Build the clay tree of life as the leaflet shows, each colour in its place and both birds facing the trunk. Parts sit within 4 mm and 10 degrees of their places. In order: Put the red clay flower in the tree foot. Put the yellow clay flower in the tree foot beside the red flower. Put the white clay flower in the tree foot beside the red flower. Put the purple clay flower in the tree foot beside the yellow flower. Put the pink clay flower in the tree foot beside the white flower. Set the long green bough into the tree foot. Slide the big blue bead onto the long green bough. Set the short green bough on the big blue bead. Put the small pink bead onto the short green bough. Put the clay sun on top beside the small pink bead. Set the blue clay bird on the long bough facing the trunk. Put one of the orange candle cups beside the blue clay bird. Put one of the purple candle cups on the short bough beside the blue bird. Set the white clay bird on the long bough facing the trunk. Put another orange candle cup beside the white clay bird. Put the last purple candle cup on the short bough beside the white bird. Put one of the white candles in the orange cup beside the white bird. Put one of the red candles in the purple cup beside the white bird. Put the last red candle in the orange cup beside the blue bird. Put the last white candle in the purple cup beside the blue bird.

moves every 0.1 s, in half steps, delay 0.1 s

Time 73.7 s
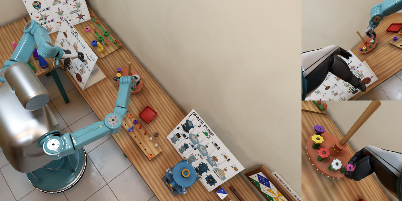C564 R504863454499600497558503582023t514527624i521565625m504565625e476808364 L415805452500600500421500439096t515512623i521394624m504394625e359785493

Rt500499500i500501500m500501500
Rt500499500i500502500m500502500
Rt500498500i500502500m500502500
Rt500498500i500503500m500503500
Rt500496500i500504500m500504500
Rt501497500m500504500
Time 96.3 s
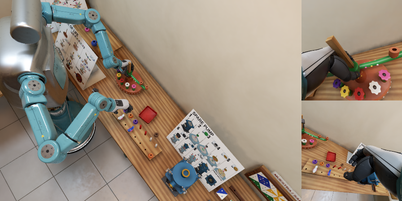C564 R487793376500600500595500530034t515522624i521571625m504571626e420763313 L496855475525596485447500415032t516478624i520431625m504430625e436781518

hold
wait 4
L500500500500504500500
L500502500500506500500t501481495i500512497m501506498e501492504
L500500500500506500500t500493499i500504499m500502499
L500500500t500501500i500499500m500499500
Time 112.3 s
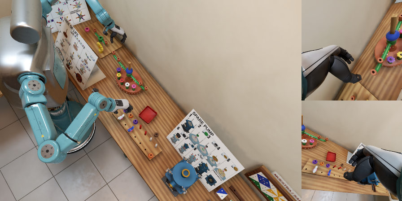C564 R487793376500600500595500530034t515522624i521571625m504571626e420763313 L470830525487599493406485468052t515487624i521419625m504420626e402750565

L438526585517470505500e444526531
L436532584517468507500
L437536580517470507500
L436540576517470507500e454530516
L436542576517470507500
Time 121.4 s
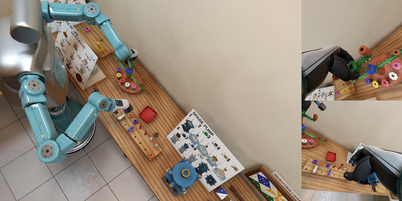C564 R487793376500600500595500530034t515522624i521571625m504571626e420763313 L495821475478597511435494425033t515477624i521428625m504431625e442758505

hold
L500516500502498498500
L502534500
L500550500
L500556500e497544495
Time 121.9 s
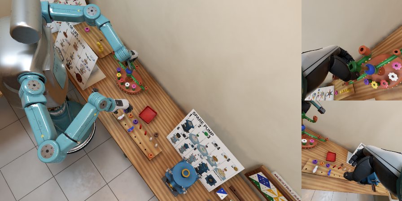C564 R487793376500600500595500530034t515522624i521571625m504571626e420763313 L495826475479597512435495424033t515478624i521428625m504431625e441762503

L500552500e497548493
L500542500498498500500e497542493
L500528500e496532497
L500520500500500500500t501487497i500509498m500505498e494524499
L500510500t500496499i500503499m500502499
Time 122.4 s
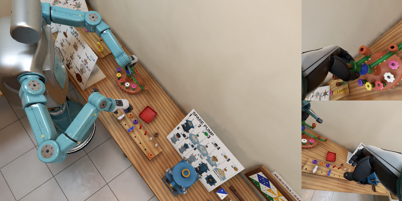C564 R487793376500600500595500530034t515522624i521571625m504571626e420763313 L495837475479597511436494423033t515478624i521428625m504431625e440772502

Lt500501500i500499500m500499500
Lt500501500i500498500
Lt500501500i500498500m500498500
Lt500502500i500498500m500497500
Lt500506500i500495500m500492500
hold
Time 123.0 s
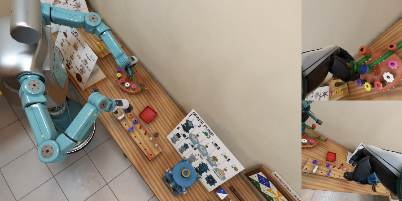C564 R487793376500600500595500530034t515522624i521571625m504571626e420763313 L495838475479597511436495424041t515482624i521425625m504426625e440772502

Lt500503500i500497500
hold
hold
hold
L500478500
L500450502
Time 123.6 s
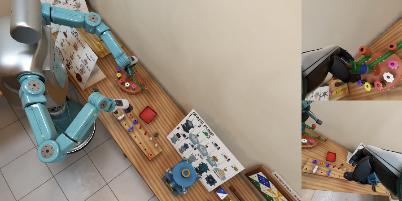C564 R487793376500600500595500530034t515522624i521571625m504571626e420763313 L495836475479597511436495424048t515485624i521422625m504422625e440772502

L499420504500502500500
L495406507500506500500
L483416527498516500500e499448561
L471440548498528500500
L463470560496534499500
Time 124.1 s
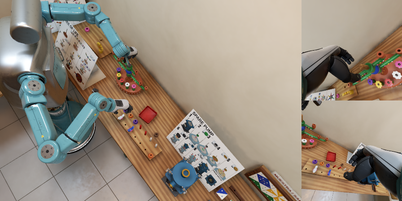C564 R487793376500600500595500530034t515522624i521571625m504571626e420763313 L492816480481597513427495432048t515485624i521422625m504422625e440760516

L460494564496538499500
L460506564496538501500
L460510564496538501500
L461510562496538499500
L460510564496538499500e436494588
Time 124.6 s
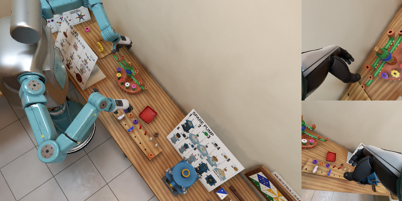C564 R487793376500600500595500530034t515522624i521571625m504571626e420763313 L482816497488598515408494462048t515485624i521422625m504422625e427759544

L460510564496536499500
L461510562496536499500
L459512562496538499500
L458512564496538499500
L458514564496538499500
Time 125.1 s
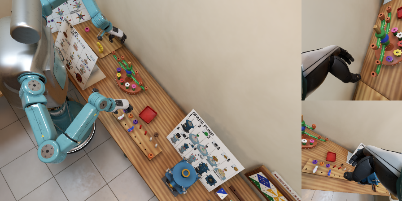C564 R487793376500600500595500530034t515522624i521571625m504571626e420763313 L471819514494599515400495496048t515485624i521422625m504422625e405759564

L459514562496538499500
L459516560496538501500
L457518561498538502500
L457522561498538502500
L457522561496538501500
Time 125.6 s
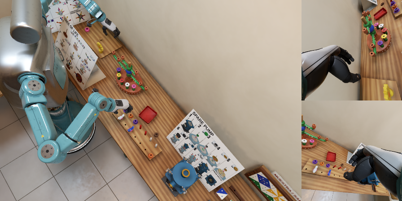C564 R487793376500600500595500530034t515522624i521571625m504571626e420763313 L459824530499599513405495532048t515485624i521422625m504422625e379760574

L457522559496538501500
L455524559498538502500
L453526559498538502500
L453528559498538502500
L453528559498538502500
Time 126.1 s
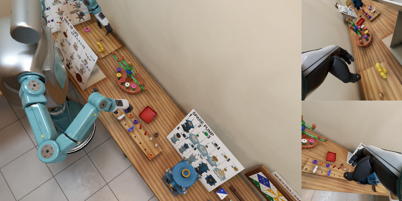C564 R487793376500600500595500530034t515522624i521571625m504571626e420763313 L446831548502600509424496565048t515485624i521422625m504422625e362760575

L451530556498540502500
L451532556495540503500
L452534554497540504500
L450534554498538502500
L450536554498538502500
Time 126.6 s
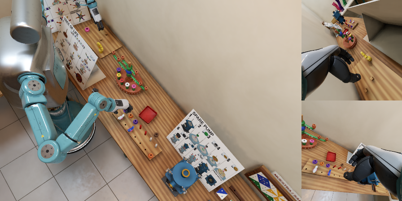C564 R487793376500600500595500530034t515522624i521571625m504571626e420763313 L434839561503600505448497586048t515485624i521422625m504422625e359760575

L450536554497540504500
L452536554497540504500
L450536554499538504500
L450536554499538504500
L450538554499538504500
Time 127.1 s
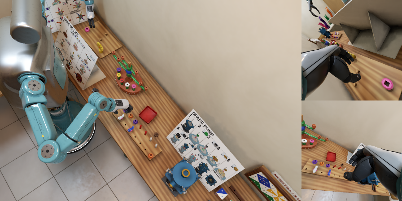C564 R487793376500600500595500530034t515522624i521571625m504571626e420763313 L418849577502600501485499599048t515485624i521422625m504422625e364763575

L452546552497538504500e547514496
L457562545500534502500
L471572540500526502500
L480570523500516502500
L492552509e524542488
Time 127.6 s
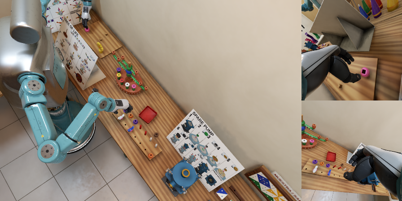C564 R487793376500600500595500530034t515522624i521571625m504571626e420763313 L410864586500600499508501600048t515485624i521422625m504422625e378772573

L498528502e505522493
L498510500502500500500e500508498
L500500502
hold
hold
hold
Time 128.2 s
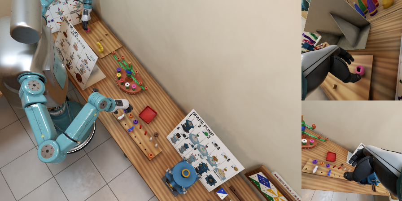C564 R487793376500600500595500530034t515522624i521571625m504571626e420763313 L409868586500600500509500600048t515485624i521422625m504422625e379775572

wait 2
L500512498
L500524498
L500534498
L500536498e513538486
L500532498e509538485
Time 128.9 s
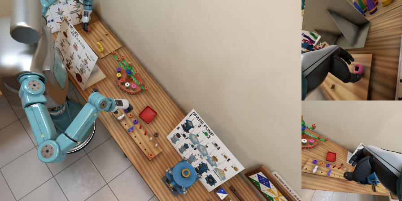C564 R487793376500600500595500530034t515522624i521571625m504571626e420763313 L410873586500600500509500600048t515485624i521422625m504422625e382781569

L498526500
L500514500
L500506500
hold
L500500500t501496500i500503500m500503500
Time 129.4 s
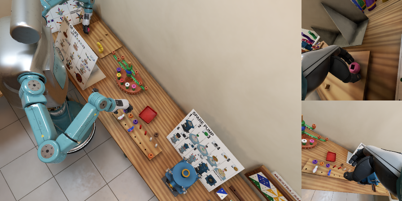C564 R487793376500600500595500530034t515522624i521571625m504571626e420763313 L409878586500600500509500600048t515485624i521422625m504422625e383785567

Lt501494500i500505500m500505500
Lm500505500
Lt500496500i500505500m500505500
Lt500497500i500504500m500505500
Lt500497500i500504500m500505500
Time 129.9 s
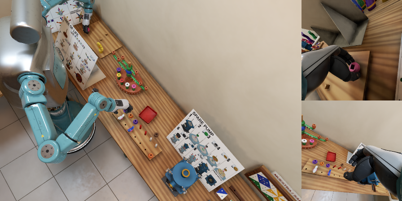C564 R487793376500600500595500530034t515522624i521571625m504571626e420763313 L409878585500600500509500600035t515478624i521428625m504429625e383785567

Lt500497500i500504500m500505500
Lt500501500i500499500m500505500
Li501500500m500501500
Lt500496499i500502499
Lt500492499i500505499m500500499
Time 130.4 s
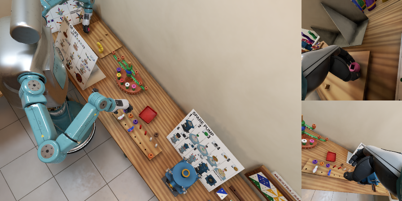C564 R487793376500600500595500530034t515522624i521571625m504571626e420763313 L409878585500600500509500600032t515479624i521430625m504432626e383785568

Lt500495500i500502500
Li500502500
Lt500495499i500503499m500502499
Li499504499
Lt500493499i499505500m501503500
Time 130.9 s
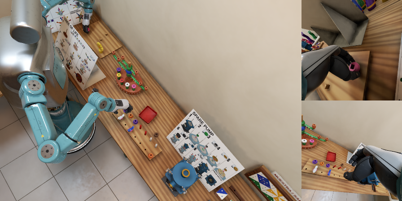C564 R487793376500600500595500530034t515522624i521571625m504571626e420763313 L409878586500600500509500600030t515477624i521431625m504432625e383785568

Li500505500
L500496500t501493499i500505499
L500478500m500503499
L500456500
L505426495500496500500t501492498
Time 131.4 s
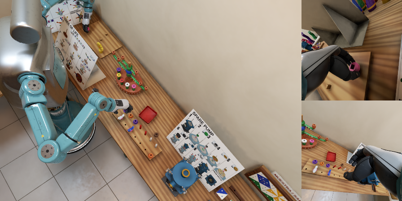C564 R487793376500600500595500530034t515522624i521571625m504571626e420763313 L409873586500600500509500600030t515477624i521431625m504433625e380780570

L515408486500494500500
L528406470500488500500t501491498i500505499
L540414456498480502500i500506499m500503499
L552426444498474502500
L560438437498472500500
